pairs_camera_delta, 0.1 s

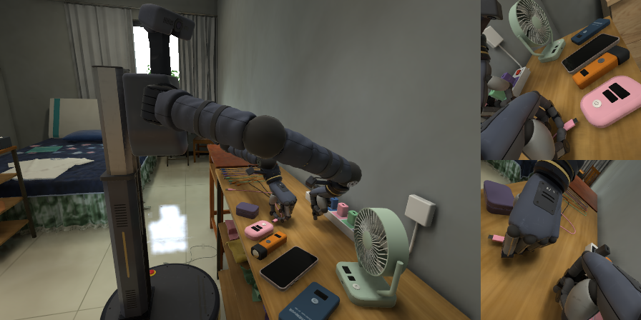R 263 198 829, -3 96 28, -21 -28 94, 0, tips 21 44 81, 17 47 124, 6 44 75, -10 40 66, -21 35 61. L 135 215 835, -10 98 19, -66 -21 72, 0, tips 18 -36 106, 19 -50 108, 7 -45 63, -10 -42 56, -22 -42 51. Base. Camera 442, 3 -96 -28

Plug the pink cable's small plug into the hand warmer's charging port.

R: thumb thumb_x=+0 thumb_y=+0 thumb_z=+0 index index_x=+0 index_y=+0 index_z=+0 middle middle_x=+0 middle_y=+0 middle_z=+0 ring ring_x=+0 ring_y=+0 ring_z=+0 little little_x=+1 little_y=-2 little_z=+0 | L: position x=+0 y=+0 z=+0 grip=+1 thumb thumb_x=+2 thumb_y=-15 thumb_z=-9 index index_x=+3 index_y=+13 index_z=-10 middle middle_x=+0 middle_y=+0 middle_z=+0 ring ring_x=-1 ring_y=+0 ring_z=+1 little little_x=+0 little_y=+0 little_z=+0 | base forward=+0 left=+0 turn_left=+0.0
